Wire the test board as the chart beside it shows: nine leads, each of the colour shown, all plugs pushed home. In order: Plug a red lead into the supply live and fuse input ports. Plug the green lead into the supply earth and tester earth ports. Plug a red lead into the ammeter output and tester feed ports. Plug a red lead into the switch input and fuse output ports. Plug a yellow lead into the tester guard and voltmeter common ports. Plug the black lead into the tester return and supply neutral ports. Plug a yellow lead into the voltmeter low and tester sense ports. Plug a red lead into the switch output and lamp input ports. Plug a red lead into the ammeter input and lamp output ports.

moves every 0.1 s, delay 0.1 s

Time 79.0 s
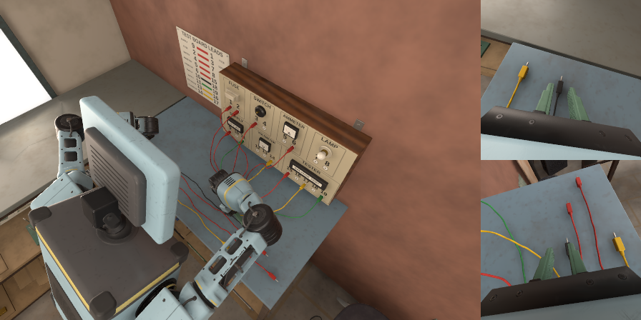C553 R508762363549576456433500426028e517686328 L372762482450575542564500577028e334693429

hold
R499505496500500501497 L498505502
R498511493 L495510504499500500500
R497515492 L493515506
R497516493500501501500 L493518507499499499500
R499516496 L495517505
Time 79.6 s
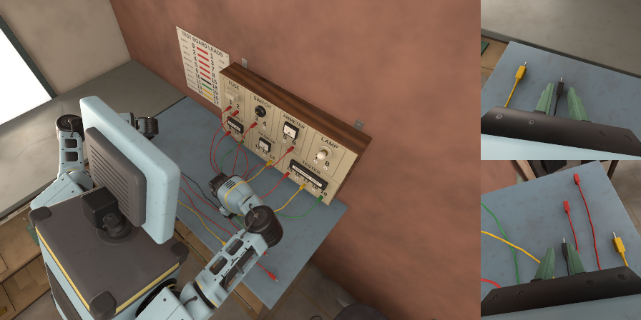C553 R507766360548576456433500426025e518688327 L370766484450576542564500577028e334694429

R500514498501500500500 L498513502
R500510499 L499509500
R500507500 L499506500
hold
L500502500
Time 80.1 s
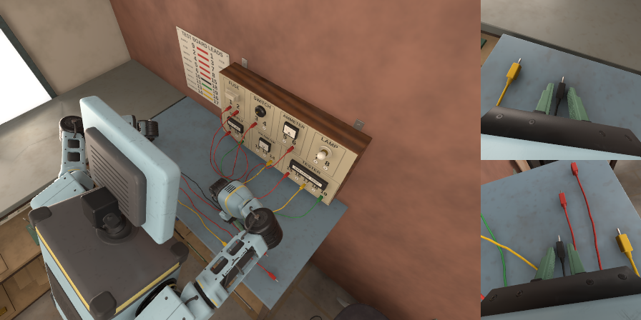C553 R507772359547577457432500426025e519692328 L369773485450576541563500577028e336696429

hold
R500502500500500500475 L500502500500500500472
hold
hold
hold
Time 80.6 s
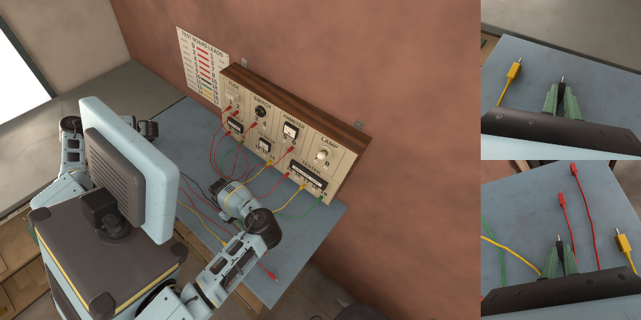C553 R506772359547576456432500426012e518692328 L369773485450576541563500577012e336696429

hold
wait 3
R501499502 L501498501
R500495503500499500500 L502492500499501500500
R499488503500498500500 L505482497500503500500
R499482503500496500500 L508473493500505500500
